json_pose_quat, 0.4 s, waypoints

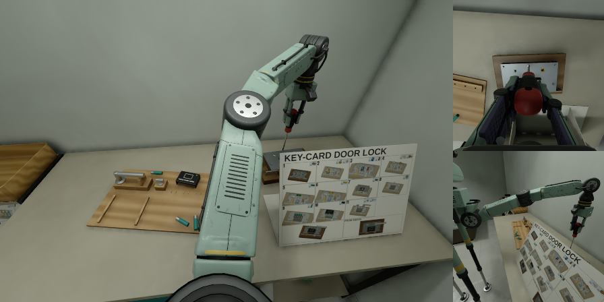R 809 -327 989, 0 0 -100, 5 -100 0, 30. Base. Camera 239 -9 1355, 74 -8 -66, -10 -99 0
{"arm": {"position": [0.809, -0.327, 0.989], "rotation": [0.002, -1.000, -0.026, 0.001], "gripper": 0.030}, "base": [0.000, 0.000, 0.000]}

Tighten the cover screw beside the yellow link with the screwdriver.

{"arm": {"position": [0.810, -0.328, 0.988], "rotation": [-0.001, -0.869, -0.496, -0.001], "gripper": 0.021}}
